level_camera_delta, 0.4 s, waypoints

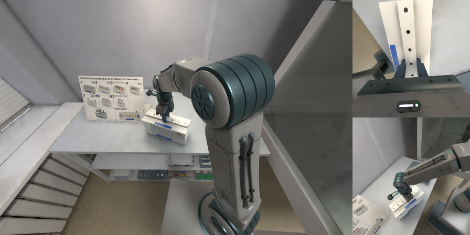R -57 490 443, 0 100 0, 36 0 93, 28. Base. Camera 640, 0 74 68, 100 0 0

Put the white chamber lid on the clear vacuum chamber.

R500500500500500500518 B500500500
